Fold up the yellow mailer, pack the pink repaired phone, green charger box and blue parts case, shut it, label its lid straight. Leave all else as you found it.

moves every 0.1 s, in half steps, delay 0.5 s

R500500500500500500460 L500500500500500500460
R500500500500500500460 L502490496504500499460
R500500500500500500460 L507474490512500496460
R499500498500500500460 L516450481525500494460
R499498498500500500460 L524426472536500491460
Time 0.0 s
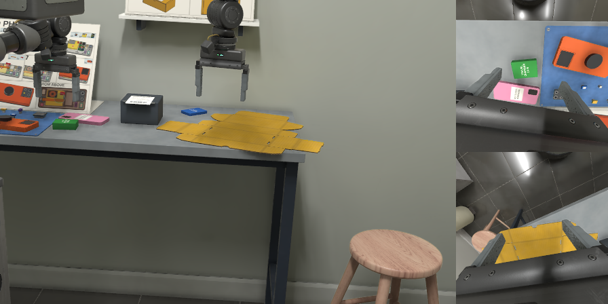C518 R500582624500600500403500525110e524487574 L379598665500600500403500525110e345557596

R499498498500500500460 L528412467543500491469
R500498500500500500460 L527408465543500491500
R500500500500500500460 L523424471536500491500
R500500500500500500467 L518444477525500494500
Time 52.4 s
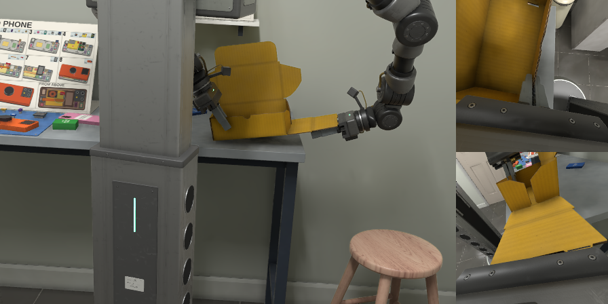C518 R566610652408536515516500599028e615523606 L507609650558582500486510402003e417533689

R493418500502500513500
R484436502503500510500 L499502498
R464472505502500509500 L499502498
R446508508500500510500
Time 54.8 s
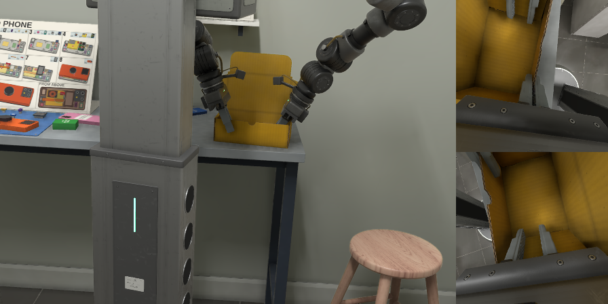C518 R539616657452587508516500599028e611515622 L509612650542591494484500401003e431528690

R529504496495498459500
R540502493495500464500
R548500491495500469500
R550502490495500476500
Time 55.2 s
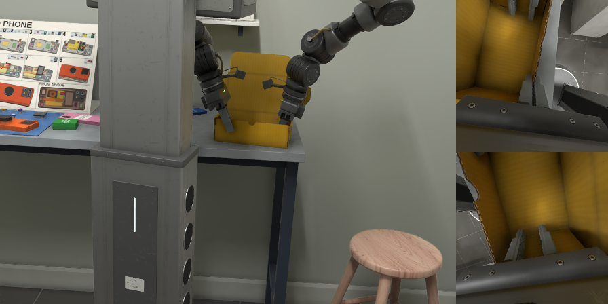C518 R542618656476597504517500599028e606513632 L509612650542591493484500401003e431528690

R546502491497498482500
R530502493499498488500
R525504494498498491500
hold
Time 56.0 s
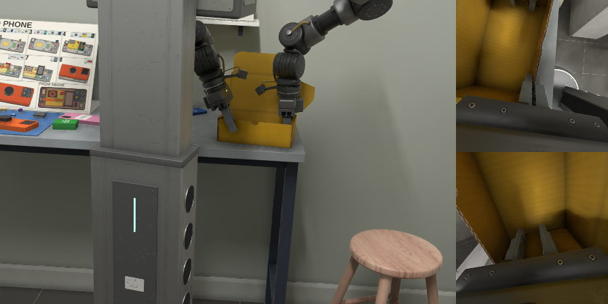C518 R550617655506600499517499599028e595512645 L511611650543590493483500401003e431528689

R474460502504498522500 L490502503
R483428500505498526500
R496408498503498525500
R518422497502500523500
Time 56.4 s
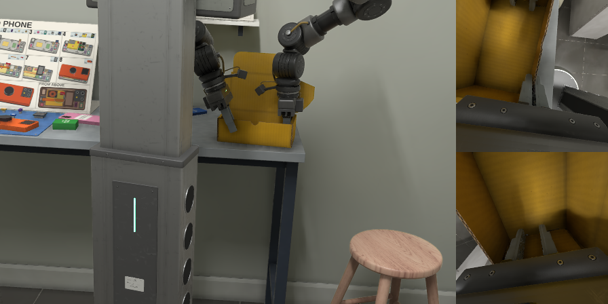C518 R550617655506600499517500598028e595512645 L510611650543590493483500401003e431528689

R531458495502500519500
R528498494
R516520498e511506482
R504530499e497512500
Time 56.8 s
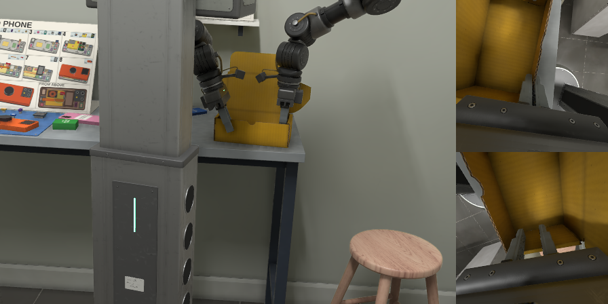C518 R546608656493600502517500599028e600508642 L509612650541591494484501401003e431528690

R500526500
R500524500
hold
hold
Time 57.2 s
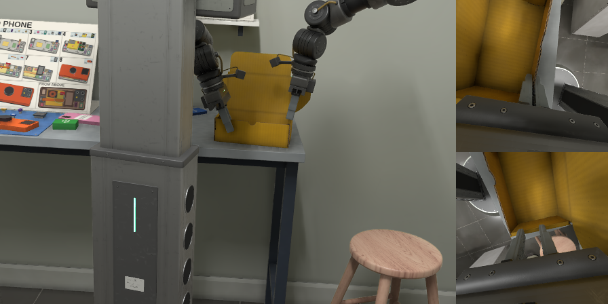C518 R551601655483599503516500599028e611501632 L509612650541591494484501401003e431528690

hold
R510500503496514508535
R519478506492532519500
R534456509483558530500
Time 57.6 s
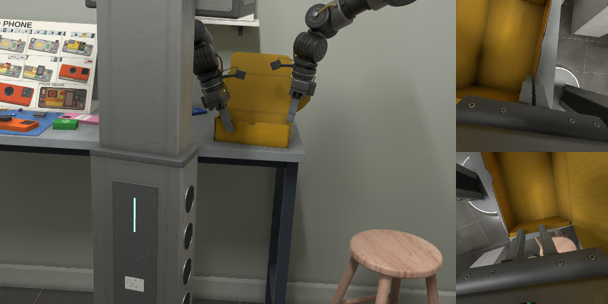C518 R551603655483598503516500599028e611501631 L509612650541591494484501401003e431528690

R543442508472576536500
R550452503460588540500
R550470500453588540500
R551482502448588541500
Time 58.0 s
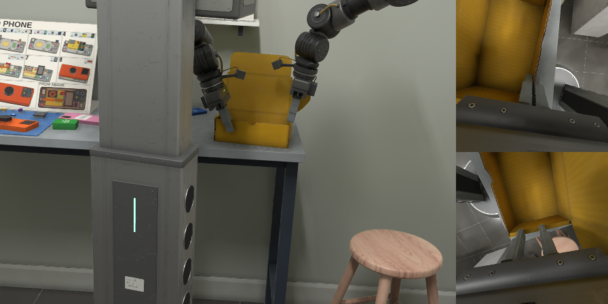C518 R552602655480598502522502598031e612501630 L509612650541591494484501401003e431528690

R551484505447588542500
R549484509445586541500
R546484511441586539500
R537484523435578536500e498516497
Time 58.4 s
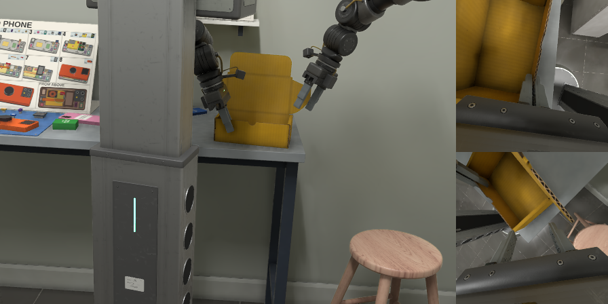C518 R561593656457590499563531571063e621497616 L509612650541591494484500401003e431528690

R528486534427572536500
R516488548419562538500
R507492557414556539500
R500490564410552540500
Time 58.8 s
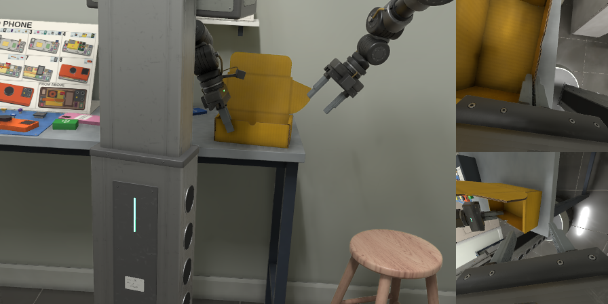C518 R571590657433574503574567510063e624498605 L509612650541591493484500401003e431528690

R500490564410552540500
R500488567411550538500
R498490561420546537500
R481492549443532527500
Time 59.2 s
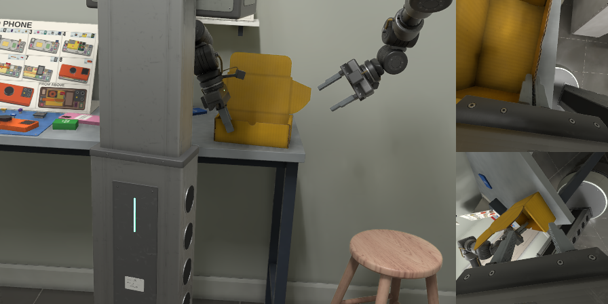C518 R576587664418556505544570444063e622503608 L509612650541591494484500401003e431528690

R461498529467520519500
R442500513482512516500
R432500503482510516500
R440498480488506511500e509534461
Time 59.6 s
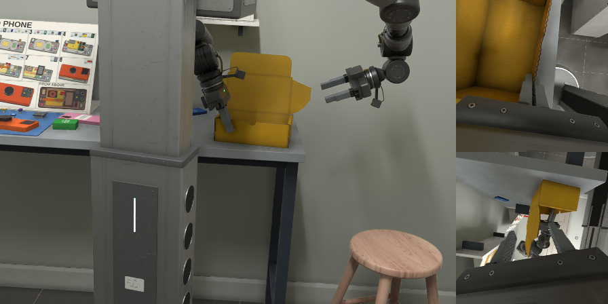C518 R577585677407535508503528404063e610512628 L509612650541591494484500401003e431528690

R455496456495502506500e533538421
R458492444e545546387
R447488449e538548380
R430488472502500499500e520542403
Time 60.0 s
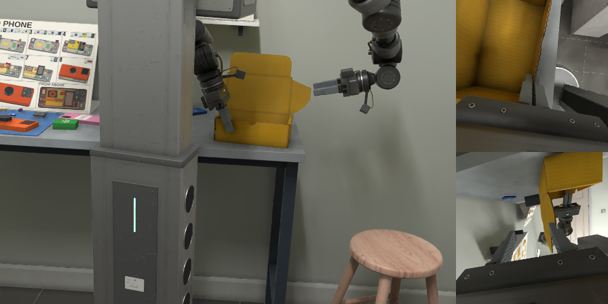C518 R569584682404524514486504401063e601519634 L509612650541591494484500401003e431528690

R410492497e499540438
R412496513e484536472
R428502514
R460502510
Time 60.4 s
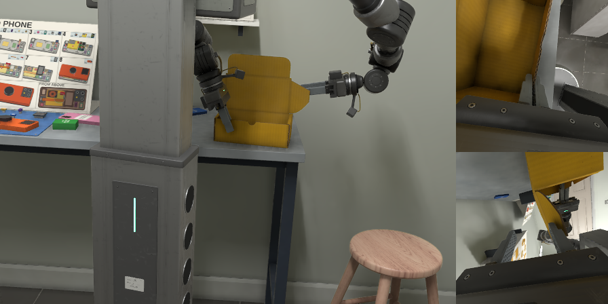C518 R559584675403520515485499401062e605526622 L509611650542591494483501401003e430528690

R482502503
hold
R498500501
hold
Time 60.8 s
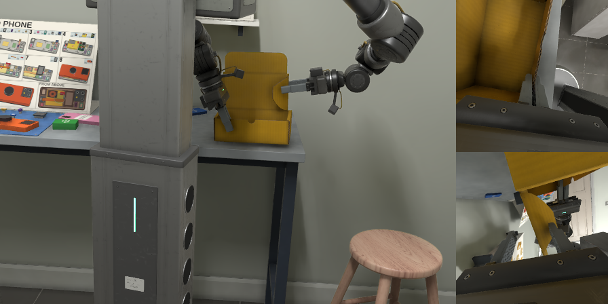C518 R544582674403521515485500401063e606534608 L508611650542590494485500401003e430528690

hold
R500500500500500500460
R500500500500500500460
R500500500500500500460
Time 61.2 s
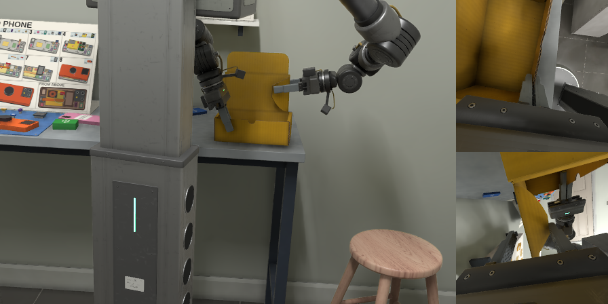C518 R540583675403521515485500401063e604537608 L508611650541591494484500401003e431528690

R501500502500502500460
R501500502500502500469
R500500500
hold
hold
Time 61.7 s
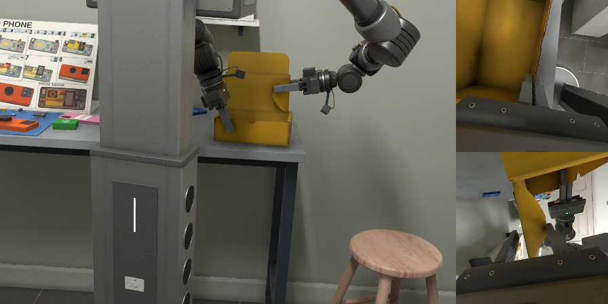C518 R540583675403521515485500401045e605536608 L509611650541591494484500401003e431528690

R498500501500500500500 L500500500500500500500
hold
hold
hold
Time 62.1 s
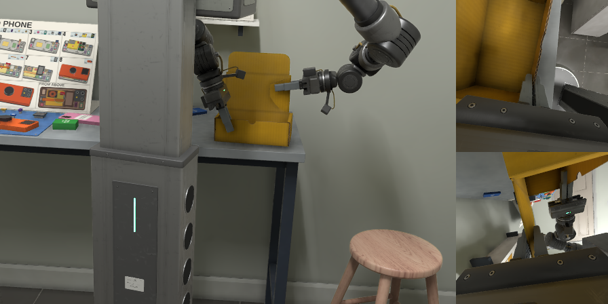C518 R540583675403521515484500401008e605537608 L509611650541591494484500401003e431528690

L500500500500500500540
L500500500500500500540
L500500500500500500540
L500500500500500500540
L500500500500500500540
L500500500500500500540
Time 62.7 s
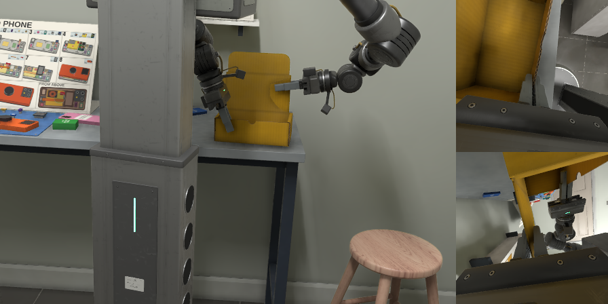C518 R540583675403521515485500401008e605536608 L509611650541591494484500401003e431528690

L500500500500500500536
hold
hold
hold
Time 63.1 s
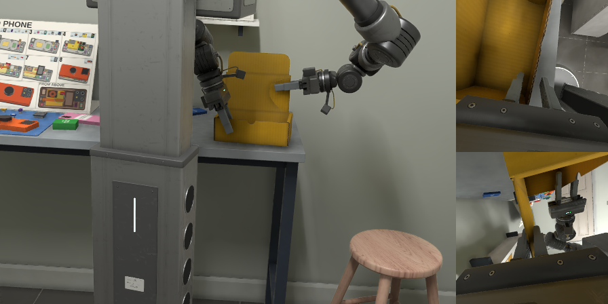C518 R540583675403520515484500401008e605537608 L509611650541591494484500401039e431528690

L498496501
L493480508499500498500
R500500500 L486460515
R502502499 L475436526
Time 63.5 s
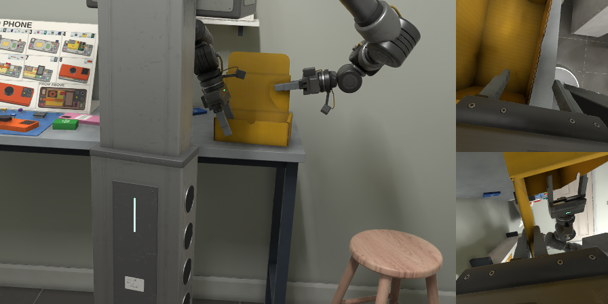C518 R540583675403520515485500401008e605537608 L509611650541591494484500401083e431528690

R502504499501500502500 L461424531501500502500
L431434538502500506500
L401456538500500510500
L381472538501500512500
L375478540501500512500
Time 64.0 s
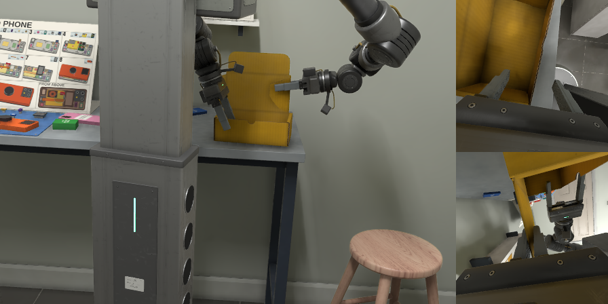C518 R540583675403520515484500401008e605537608 L507606652542591493484500401083e429525692

L374482539501500512500e398454514
L374484539500500510500
L375488536500500507500
L375494536
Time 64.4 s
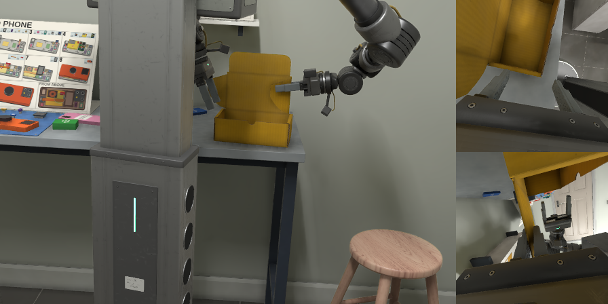C518 R540583675403519515485500401008e604537608 L492595660538592494484500401083e420514699

L375500533500502503500
L372500533e359472451
R500500500 L375500533500504500500e364466441
L378500533
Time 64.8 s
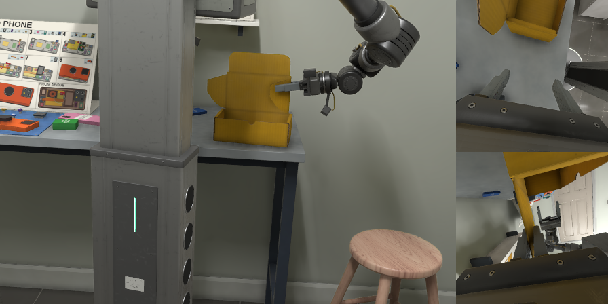C518 R540583675403519515485500401008e604537608 L468591668532595495484500401083e399506702

L378500533
L373500534501502502500
L375500533
L375500533500502500500
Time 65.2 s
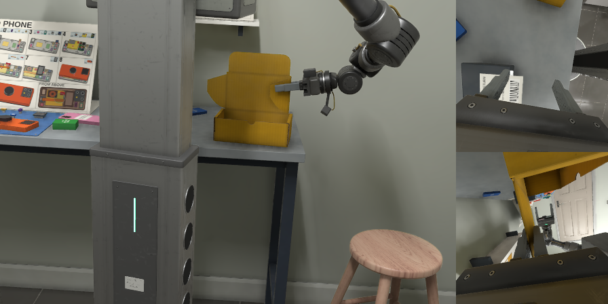C518 R540583675403519515485500401008e604537608 L443590675530595495483500401083e371501696

L375502533500502500500
L381510534
L406540528e476496468
L434570519
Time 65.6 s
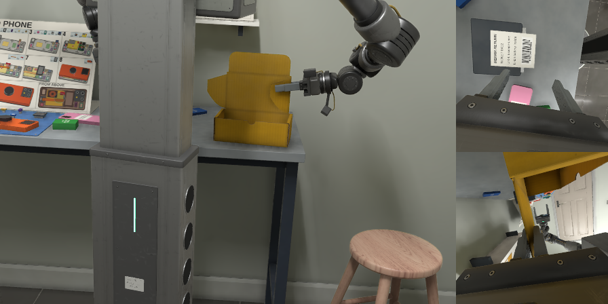C518 R540583675403519515485500401008e604537608 L419590682530595495481500402083e347495682

L467576509498502501500
L489560506
L501532502
hold
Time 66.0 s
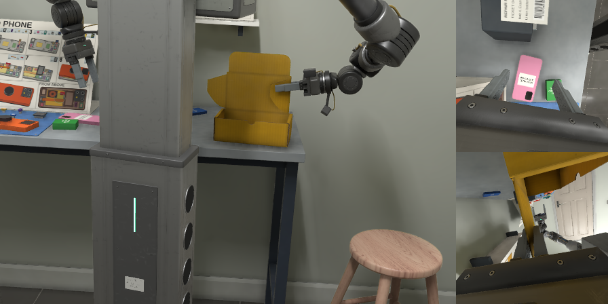C518 R540583675403519515484500401008e604536608 L395592689531595494480501402083e332490667

hold
hold
L500500500
L503510500
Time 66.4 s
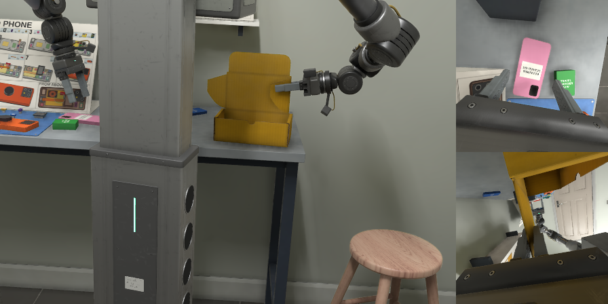C518 R540583675403519515485500401008e604537608 L389605691530595493479499402083e333494668

L509528498
L514546495
L518558494502500499500
L518554494
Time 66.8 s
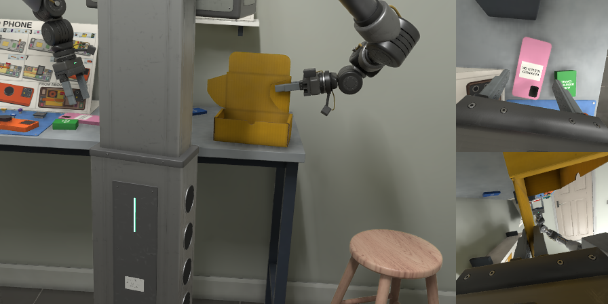C518 R540583675403519515485500401008e604537608 L389605691530595493479500402083e334495668

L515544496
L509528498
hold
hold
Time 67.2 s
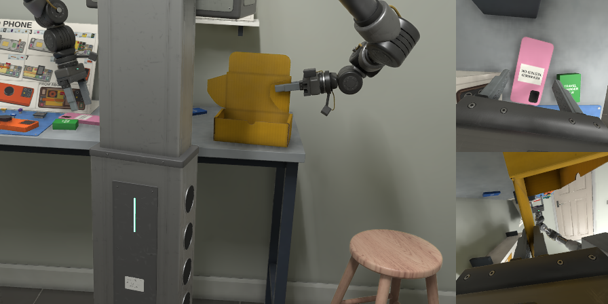C518 R540583675403519515485500401008e604537608 L391611690530595493479500402083e336498670

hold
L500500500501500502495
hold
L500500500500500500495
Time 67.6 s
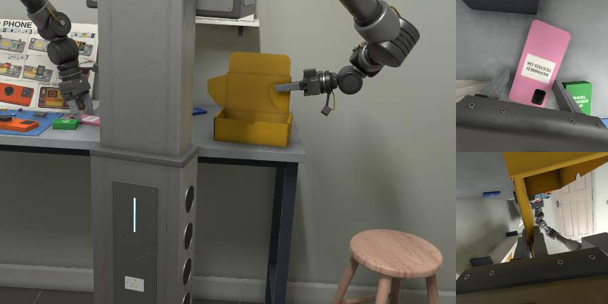C518 R540583675403519515485500401008e604537608 L394619689531595494479500402083e340504672

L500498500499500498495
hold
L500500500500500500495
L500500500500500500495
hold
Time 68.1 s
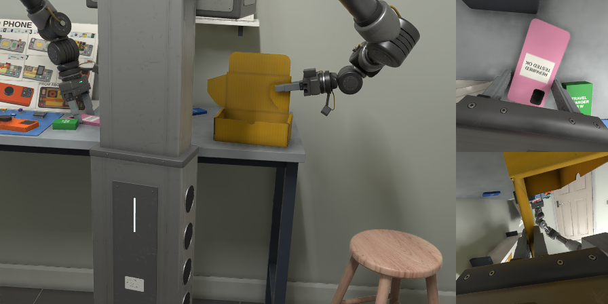C518 R540583675403519515485500401008e604537608 L394619689530595495479501402078e340504672

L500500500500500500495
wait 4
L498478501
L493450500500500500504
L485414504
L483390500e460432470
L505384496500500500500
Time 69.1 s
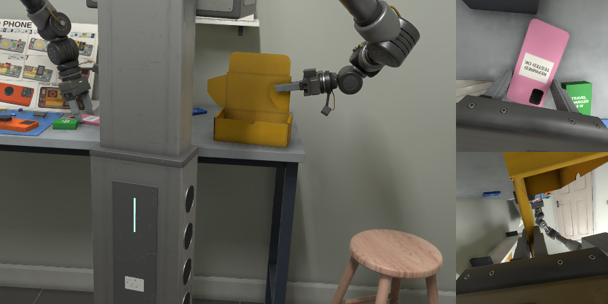C518 R540583675403519515485500401008e604537608 L394619689531595494479500402074e340504672

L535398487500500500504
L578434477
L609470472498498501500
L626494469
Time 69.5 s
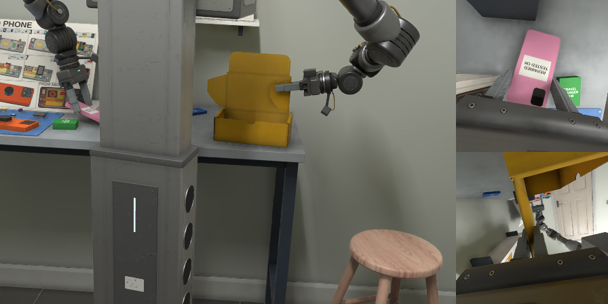C518 R540583675403519515485500401008e604537608 L392608690530595494480501402073e336499670

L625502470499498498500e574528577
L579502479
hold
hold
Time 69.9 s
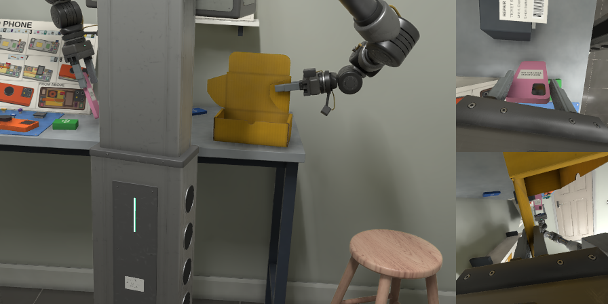C518 R540583675403520515484500401008e604537608 L404591686530595495480501402067e335491670

L496500498500500500500
hold
L501500502
L500500500500500500515
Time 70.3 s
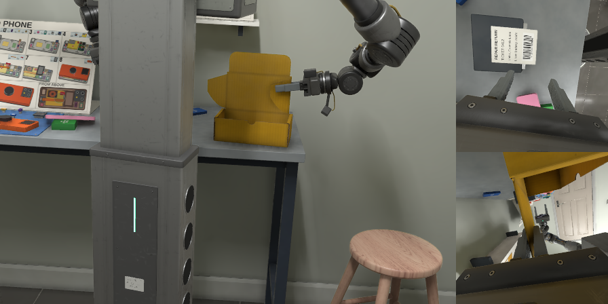C518 R541583675403519515485500401008e604536608 L421591682530595495481500402067e345494680

L486500501497496502500
L463502500494490505500
L431504504488484511500
L406508508485478516500
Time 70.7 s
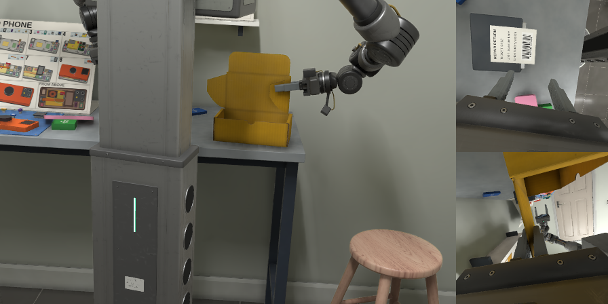C518 R540583675403520515485500401008e604536608 L420591681530595495481500402067e345494680

L390510509482474519500
L384514509480470520500
L394532504480470520500
L411552501482474519500e503512500
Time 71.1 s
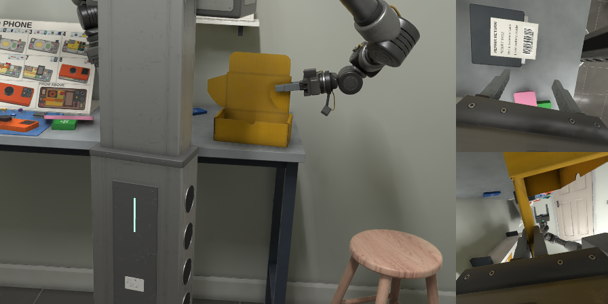C518 R540583675403520515484500401008e604536608 L414591682527596492487496401082e342493678

L437558499484480515500e514518512
L461546501490486510500e515518514
L483526500495492506500
L492510499
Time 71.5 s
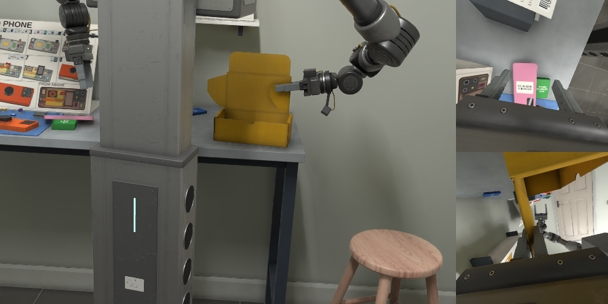C518 R540583675403520515484500401008e604536608 L394593684518597485505484401082e337491673

hold
hold
hold
L502520496
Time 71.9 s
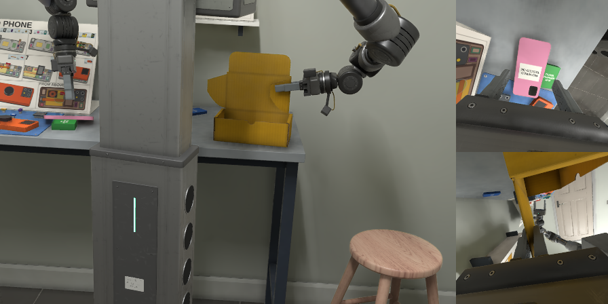C518 R540583675403519515485500401008e604536608 L383603684512597478519476405082e338493673

L506540491500498500500
L505552486
L506552488
L504544489
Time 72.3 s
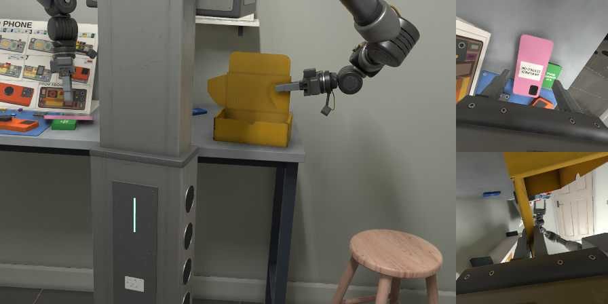C518 R540583675403520515484500401008e604536608 L383604684511597478520476405082e339494674

L504534492
L502518496
hold
hold
